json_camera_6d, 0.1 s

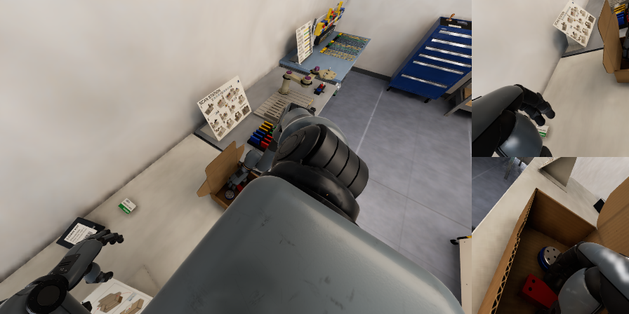R 13 172 922, 0 57 82, -84 45 -31, 38, tips 17 19 124, 26 74 125, 6 74 124, -15 74 121. L -344 278 436, 0 57 82, 18 81 -56, 66, tips 17 -6 124, 27 -88 125, 6 -89 125, -16 -88 121. Base. Head -51 55. Camera 874, 0 -57 -82
{"right": {"position": [0.013, 0.172, 0.922], "rotation": [0.544, 0.688, -0.480, -0.839, 0.446, -0.311], "gripper": 0.038, "thumb": [0.017, 0.019, 0.124], "index": [0.026, 0.074, 0.125], "middle": [0.006, 0.074, 0.124], "ring": [-0.015, 0.074, 0.121]}, "left": {"position": [-0.344, 0.278, 0.436], "rotation": [0.983, -0.154, 0.101, 0.184, 0.809, -0.558], "gripper": 0.066, "thumb": [0.017, -0.006, 0.124], "index": [0.027, -0.088, 0.125], "middle": [0.006, -0.089, 0.125], "ring": [-0.016, -0.088, 0.121]}, "base": [0.000, 0.000, 0.000], "head": [-0.896, 0.963]}

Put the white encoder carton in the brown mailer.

{"right": {"position": [0.013, 0.171, 0.921], "rotation": [0.544, 0.689, -0.480, -0.839, 0.446, -0.311], "gripper": 0.038, "thumb": [0.017, 0.020, 0.124], "index": [0.026, 0.074, 0.125], "middle": [0.006, 0.073, 0.124], "ring": [-0.015, 0.074, 0.121]}, "left": {"position": [-0.344, 0.278, 0.436], "rotation": [0.983, -0.154, 0.101, 0.184, 0.809, -0.558], "gripper": 0.066, "thumb": [0.016, -0.006, 0.124], "index": [0.027, -0.088, 0.125], "middle": [0.006, -0.089, 0.125], "ring": [-0.016, -0.088, 0.121]}, "base": [0.000, 0.000, 0.000], "head": [-0.894, 0.963]}
